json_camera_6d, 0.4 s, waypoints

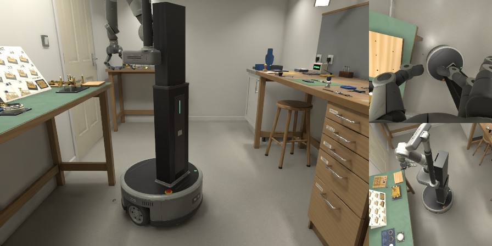R -493 -391 1740, 0 90 43, 97 -9 21, 28, tips 0 -27 158, 30 124 158, 0 25 160, -30 123 159. Base. Camera 1130, 0 -96 -30
{"arm": {"position": [-0.493, -0.391, 1.740], "rotation": [-0.227, -0.422, 0.878, 0.974, -0.094, 0.206], "gripper": 0.028, "thumb": [0.000, -0.027, 0.158], "index": [0.030, 0.124, 0.158], "middle": [0.000, 0.025, 0.160], "ring": [-0.030, 0.123, 0.159]}, "base": [0.000, 0.000, 0.000]}

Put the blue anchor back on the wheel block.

{"arm": {"position": [-0.589, -0.376, 1.635], "rotation": [-0.202, -0.365, 0.909, 0.979, -0.095, 0.180], "gripper": 0.028, "thumb": [0.000, -0.027, 0.158], "index": [0.030, 0.125, 0.157], "middle": [0.000, 0.025, 0.160], "ring": [-0.030, 0.125, 0.157]}, "base": [0.000, 0.000, 0.000]}
